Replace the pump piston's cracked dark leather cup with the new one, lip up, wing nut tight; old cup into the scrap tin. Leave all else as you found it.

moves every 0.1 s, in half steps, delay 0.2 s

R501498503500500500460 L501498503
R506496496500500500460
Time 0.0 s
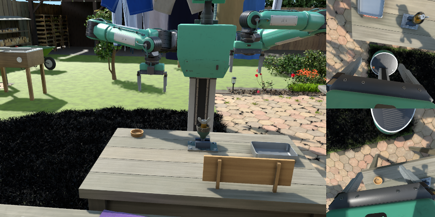C518 R487583571500600500599500486110e413515626 L590554548500600500401500513110e678503577

R514496486500500500460
R528494470500500500467
R546490451
R559488434
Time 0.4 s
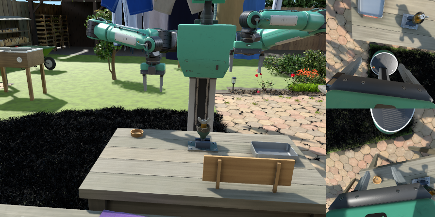C518 R488583569500600500599500486055e415515624 L590554548500600500401500513110e678503577

R566488424e564484419
R570488421e573486418
R572490420e576492422
R570492419498500499500e578498427
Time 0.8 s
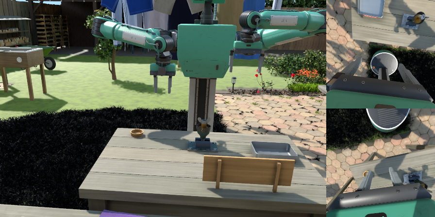C518 R501581553500600501599500486050e425512609 L590554548500600500401500513110e678503577

R571494418e581502432
R570496419e583506437
R571496418e589510439
R570500419e591514444
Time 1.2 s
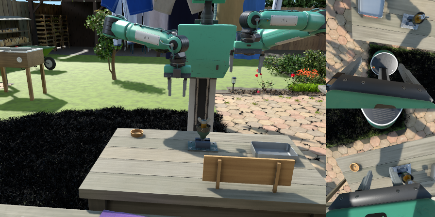C518 R516580536500600501599500486050e442511593 L590554548500600500401500513110e678502577

R569504419e596518448
R565510422e598522453
R561516429
R549520443496500500500
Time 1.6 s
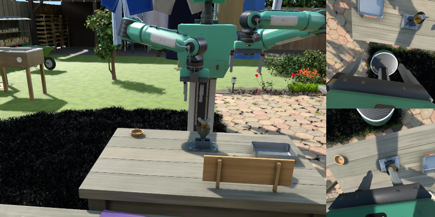C518 R532580518500600501599500486050e462513581 L590554548500600500401500513110e679502577

R531520462
R514518480
R503514493
R498508499
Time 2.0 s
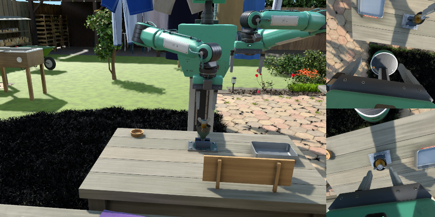C518 R542585506500600500599500486050e478518575 L591554548500600500401500513110e679502577

hold
R499500504
hold
hold
hold
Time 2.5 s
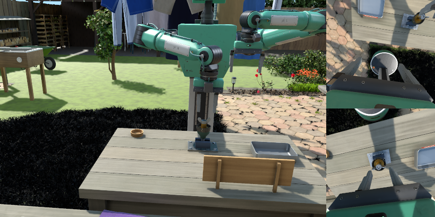C518 R542587506500600500599500486050e480520574 L590554548500600500401500513110e679502577

hold
R496496505
hold
R497496503
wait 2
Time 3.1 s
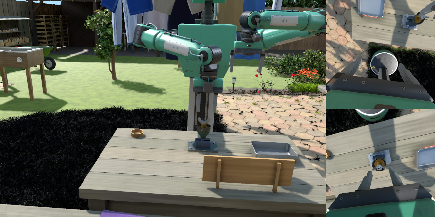C518 R541587506500600500599500486050e479520574 L590554548500600500401500513110e679502577

R471514532
R446530559e427502520
R447538544
R467538515
R480532497
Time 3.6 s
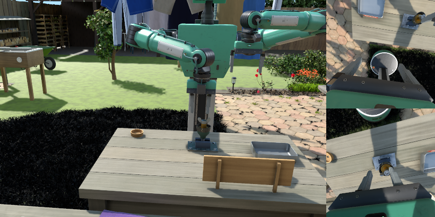C518 R535591513500600499599500486050e471520577 L590554548500600500401500513110e679502577

R481520489
R475508480500498500500
R476500472500494500500
R488496457500492500500
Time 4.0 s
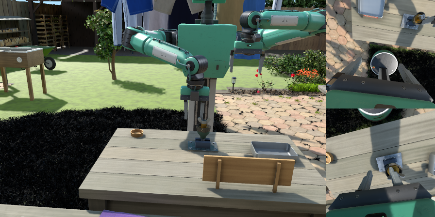C518 R530597512500600500599500487050e467523578 L590555548500600500401500513110e679502577

R503496446500492500500
R526498454500492500500e565510481
R542498473497492501500
R547496505497492501500
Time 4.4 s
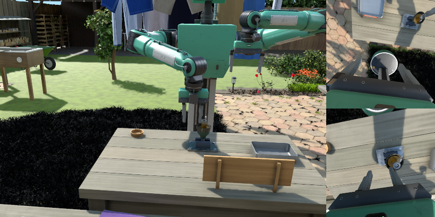C518 R528597502500600501600500492050e472526576 L590554548500600500401500513110e679502577

R542496531498492499500
R522496551498492499500
R500498558500492500500
R477498551501490498500
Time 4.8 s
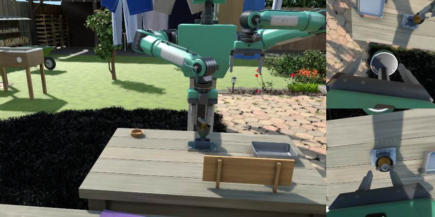C518 R537597505500600499600500499050e477525574 L590554548500600500401500513110e679503577

R460498534501490498500
R452496502500492500500e473498509
R456498475502492501500e497504501
R473498452502492501500e527512491
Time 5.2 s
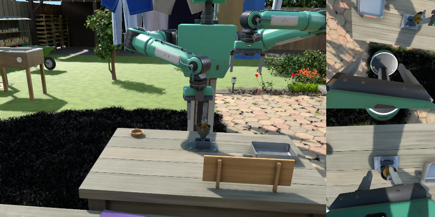C518 R531597511500600499600500506051e468524577 L590554548500600500401500513110e679502577

R494498442499492502500
R519496448497492501500
R539496465498492499500
R547496494500490500500
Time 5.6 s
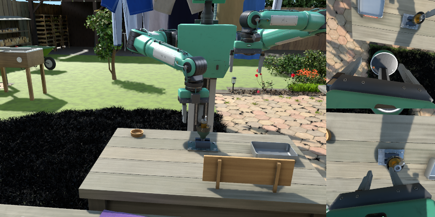C518 R528597502500600500599500512050e472525576 L590554548500600500401500513110e679502577

R544498520499490502500
R529498543498492499500
R509498557498492499500e464486510
R482498555500492500500e455484513
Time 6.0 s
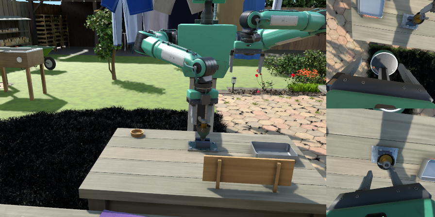C518 R537596502500600500598500519050e479527574 L590554548500600500401500513110e678502577

R462498544501492498500
R451498516503490499500
R452496486502490501500
R468498460500492500500
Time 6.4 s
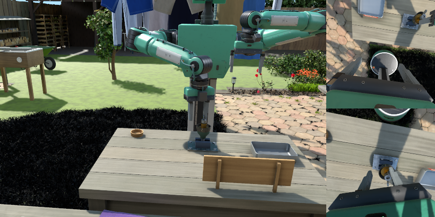C518 R532596510500600500597500526051e469524577 L590554548500600500401500513110e679503577

R489498445500492500500
R516498446499492502500
R536496456497492501500
R548496479497492501500e560508488
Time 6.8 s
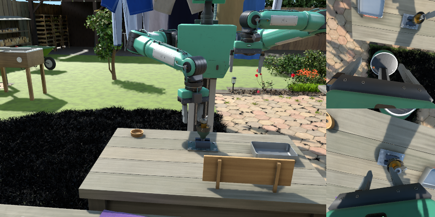C518 R528596501500600501595499531050e472526576 L590554548500600500401500513110e679503577

R548498509498492499500e538498491
R534498536498492499500
R515498552500492500500
R488498555500490500500
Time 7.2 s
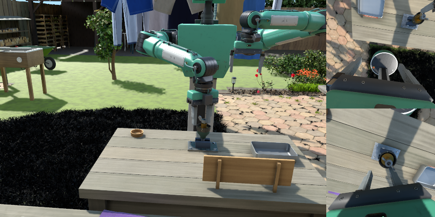C518 R538596500500600500593500538050e482526573 L590554548500600500401500513110e678502577

R467498548500490500500
R452496527501492498500
R451496501501492498500 L497498503
R464498472502492501500
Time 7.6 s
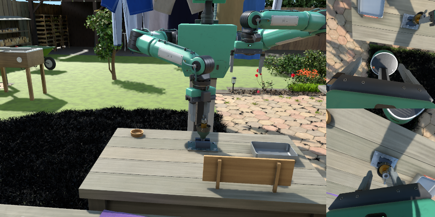C518 R533596508500600499590500544051e471525576 L591554548500600500401500513110e679502577

R481498453501492503500e542510486
R508498445500490500500e562510482
R531496452498490499500
R547496471497492501500
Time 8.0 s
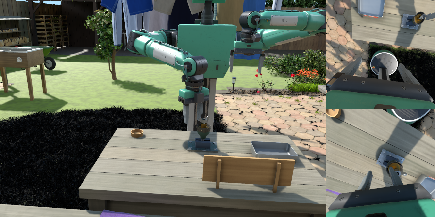C518 R528596501500600501587500549051e473526575 L590555548500600500401500513110e679503577

R553498496497492501500
R542498526498492499500
R523498547498492499500
R494498555500492500500
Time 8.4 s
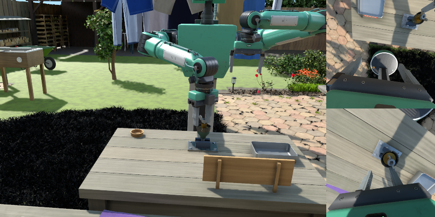C518 R537596497500600500583500555049e485528573 L590555548500600500401500513110e678503577

R474498552500492500500e448486513
R463498535501494498500
R468496516501494498500
R502500501
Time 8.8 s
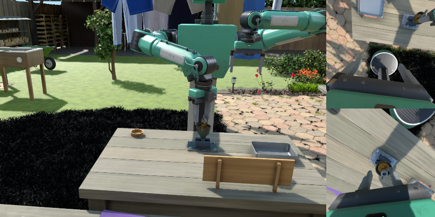C518 R536596506500600499580501560050e476525575 L590555548500600500401500513110e679503577

R535502492
R538500495
R522498499
hold
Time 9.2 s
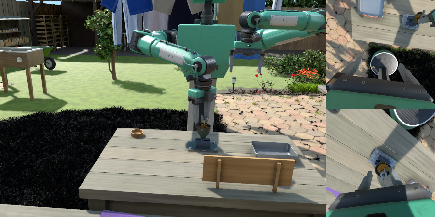C518 R539596506500600500579500562050e477526574 L590555548500600500401500513110e678503577

R499498502500500500500
hold
R499498502
R499498504500500500460
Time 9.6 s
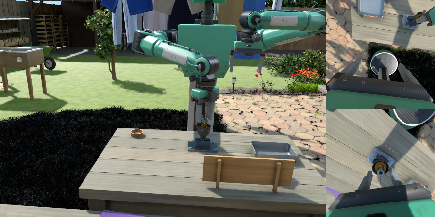C518 R540596506500600500579500562050e478526574 L590554548500600500401500513110e679503577

R499498504500500500460
R497496503500500500462
hold
R499496504500492500500
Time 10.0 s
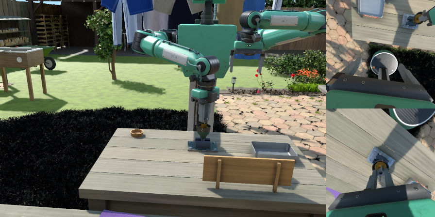C518 R540596506500600500579500562020e478526574 L590555548500600500401500513110e679503577

R499496502500458500500
R499496502500420500500e507504498
R499496502500400500500
R499496504499398502500
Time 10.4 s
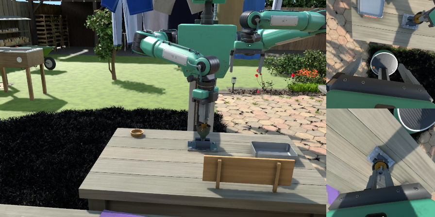C518 R540596506500600500556500583020e478527574 L590554548500600500401500513110e679502577

R499494504498396499500e503506497
R499492504500396500500
R499492504499398502500
R499490504498404499500e503502499
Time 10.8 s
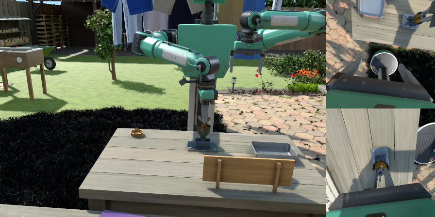C518 R540596506500600500484500599020e478528574 L590555548500600500401500513110e679502577

R499496504500438500500e504504500
R499498502500478500500
R499500502
hold
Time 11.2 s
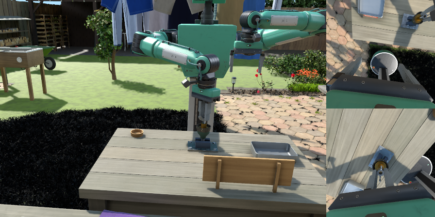C518 R540595506500600500441500581020e478528574 L590554548500600500401500513110e679503577

R499496504 L497498501500500500460
R499486502 L489500496500500500460
R496476500 L476502485500500500460
R482470502 L455506466500500500460
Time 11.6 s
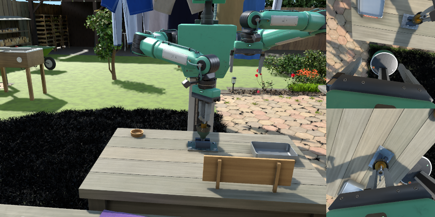C518 R540594506500600500441500581020e478528574 L590555547500600500401500513089e678503576

R464468504 L435510450500500500472
R436474506 L420516440
R410484507e439490520 L415522436e405506456
R398500509e433494524 L414528434
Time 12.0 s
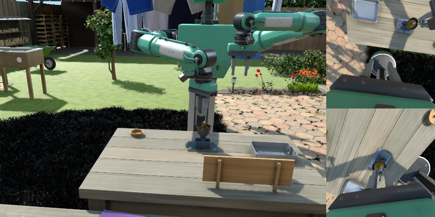C518 R533588506500600500441500581020e472525576 L577557537500600501401500513042e664504568

R398512511 L416532435
R403526509 L419538436
R405538508 L421546437
R414552507e455526524 L425556438
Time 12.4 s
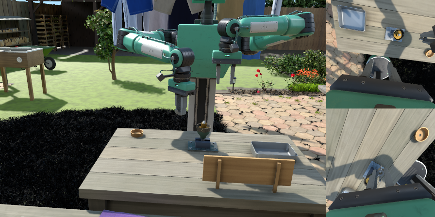C518 R514590507500600500441500581020e460524580 L562563524500600501401500513042e649505562

R425562506 L432562443
R440574507 L441570452
R453584506 L453574461e426546494
R471582504 L472564477
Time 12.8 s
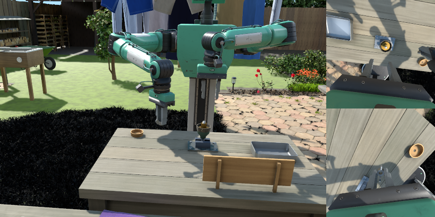C518 R496602508500600500441500581020e449530586 L546576511500600501401500513042e629514557

R484572503 L487546489
R497550503e514524492 L497528497
R503532503e514516492 L502516501
R504520501 L504506501
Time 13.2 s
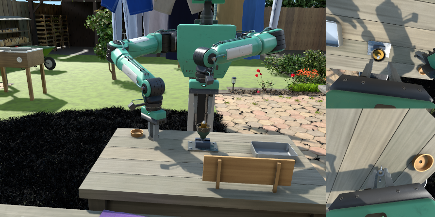C518 R490620509500600500441500581020e446539587 L540588506500600501401500513042e618522556

R501514503
R502506501
R501502503 L501498503
hold
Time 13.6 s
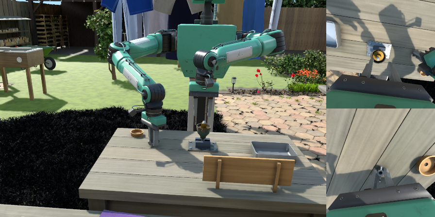C518 R490624509500600500441500581020e447542587 L540590506500600500401500513042e618523556

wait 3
R504500501 L503496503
R506500502 L505496504
hold
hold
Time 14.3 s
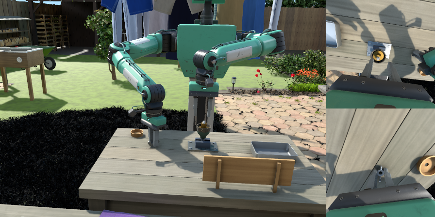C518 R490625509500600500441500581020e447542587 L540590506500600500401500513042e618523556

L501498503
R504500501500500500518 L501500503
L506506500
L513516499
L513530499
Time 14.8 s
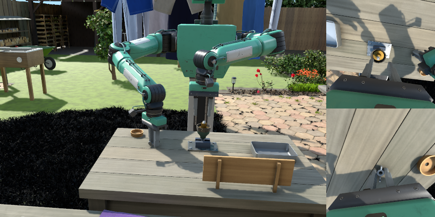C518 R490625509500600500441500581034e448542587 L540590506500600500401500513042e618523556

R501494503 L509536499
R501484503 L504530501
R499474502 L501522503
R498460506 L503514503
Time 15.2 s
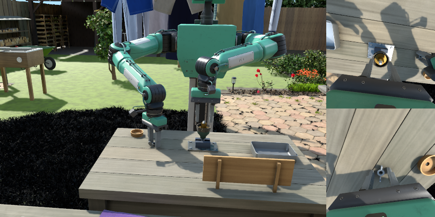C518 R490625509500600500441500581038e448542587 L542597505500600500401500513042e619527556

R495450513 L503508503498500499460
R479448535 L501502503498500499460
R459454557500500500540e442470540 L501498503500500500470e492506499
R442468575e432472556 Le493498502
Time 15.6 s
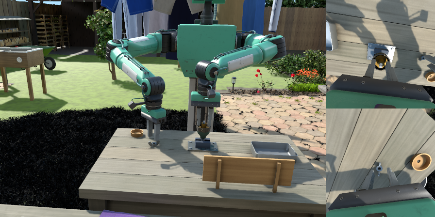C518 R489616511500600500441500581038e445538588 L542600505500600500401500513021e619529556

R440484580
R445500580
R451508569
R465516549
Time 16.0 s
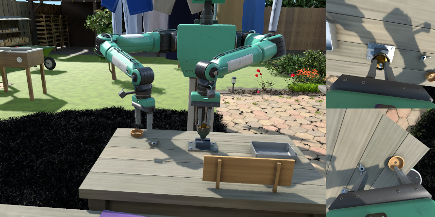C518 R476611528500600499441501581078e427533604 L542600505500600500401500513021e619528556

R479518533
R492516516
R497512507
R501506503
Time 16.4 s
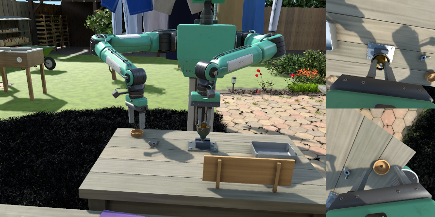C518 R470615536500600500441500581078e421534610 L542600505500600500401500513021e619528556

hold
hold
hold
R503506503 L501486503
R505518504 L501472503
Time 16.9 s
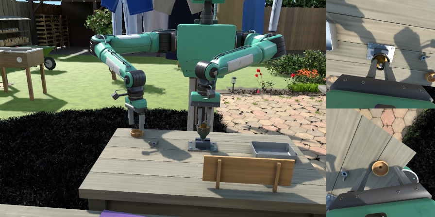C518 R470616536500600500441500581078e421535610 L542600505500600500401500513021e619528556

R505526504 L502456501
R504528501 L504446501
R502524501e508506490 L503450503
R501518503 L507462498
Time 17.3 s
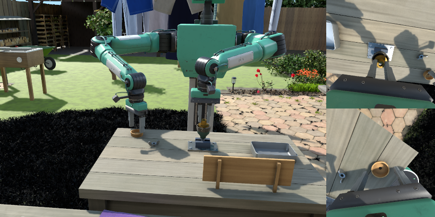C518 R470620536500600500441500581078e422537610 L542593505500600500401500513021e620524556

R503510503 L539476482
R503506503500500500470 L571488464e537496499
L579506459e539506499
L572518463e529518498
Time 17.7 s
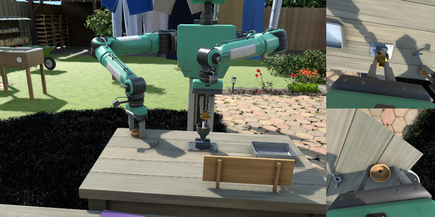C518 R470624536500600500441500581078e422538609 L545587504500600500401500513021e622522556

L560534471e522528498
L553542473e516530497
L544552478e509530499
R502498501 L539558482
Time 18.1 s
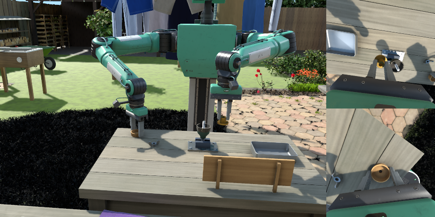C518 R470624536500600500441500581053e422537609 L561592495500600500401500513021e631526556

L530566488
L522566491
L514562497
L509552499
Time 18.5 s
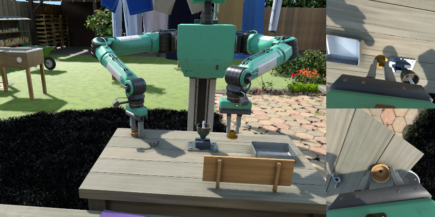C518 R470624536500600500441500581053e422537609 L568604491500600500401500513021e633532556

L504542501
L501534503
L501522503e487510501
L503514503
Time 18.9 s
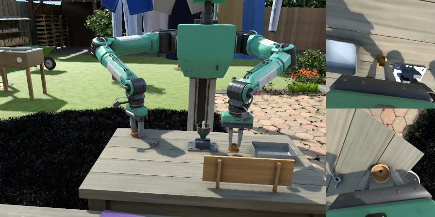C518 R470624536500600500441500581053e422537609 L570616490500600500401500513021e632539556

L501506503
L501504503
hold
hold
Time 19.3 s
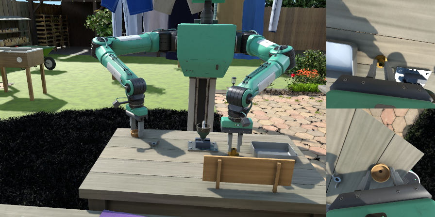C518 R470624536500600500441500581053e423537609 L570620490500600500401500513021e631540556

L503500503500500500517
hold
L502500501
L502498501
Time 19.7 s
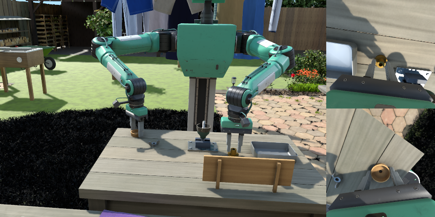C518 R470624536500600500441500581053e423537609 L570621490500600500401500513038e631540556

L501492503
L503480503
L501460503
L496438505
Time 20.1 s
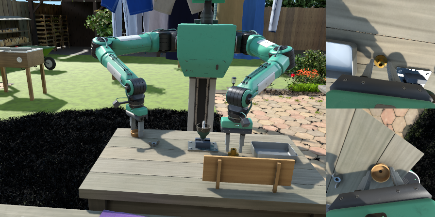C518 R470624536500600500441500581053e423537609 L570620490500600500401500513038e631541556

L485420512500500500540
Re505502493 L470410519e490454498
L454412528e478454501
L439424537e466460500
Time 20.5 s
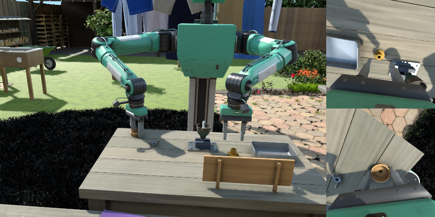C518 R470624536500600500441500581053e423537609 L567606491500600500401500513063e633535556

L428446544e457472501
L420466549
L423494546
L442518536
